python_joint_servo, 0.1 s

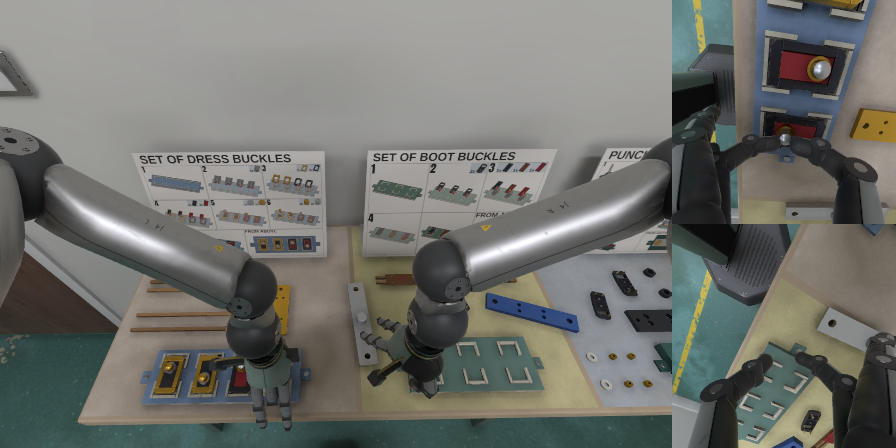R joints 89 34 -118 135 -69 -20 155, 314 -146 81, 0 1 -100, 84 54 1, 25, tips 0 -22 145, 23 97 134, 0 21 147, -23 100 131. L joints 92 20 -128 125 -57 -20 10, 331 103 36, 1 0 -100, 100 2 1, 8, tips 0 15 130, 23 -78 145, 0 -11 131, -23 -84 143. Torso joints 794. Base. Head -3 49. Camera 133 -5 718, 66 -3 -75, -5 -100 0
right.servo_j([1.562, 0.590, -2.057, 2.352, -1.201, -0.353, 2.703])
right.gripper.move(0.025)
right.move_thumb(0.000, -0.022, 0.145)
right.move_index(0.023, 0.097, 0.134)
right.move_middle(0.000, 0.021, 0.147)
right.move_ring(-0.023, 0.100, 0.131)
left.servo_j([1.599, 0.341, -2.235, 2.177, -0.996, -0.349, 0.174])
left.gripper.move(0.008)
left.move_thumb(0.000, 0.015, 0.130)
left.move_index(0.023, -0.078, 0.145)
left.move_middle(0.000, -0.011, 0.131)
left.move_ring(-0.023, -0.084, 0.143)
torso.move(0.794)
base.move(0.000, 0.000, 0.000)
head.move(-0.052, 0.848)

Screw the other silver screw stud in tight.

right.move_index(0.023, 0.101, 0.130)
right.move_ring(-0.023, 0.103, 0.128)
left.servo_j([1.601, 0.343, -2.236, 2.178, -0.995, -0.348, 0.163])
left.move_thumb(0.000, 0.016, 0.130)
left.move_index(0.023, -0.079, 0.145)
left.move_middle(0.000, -0.012, 0.131)
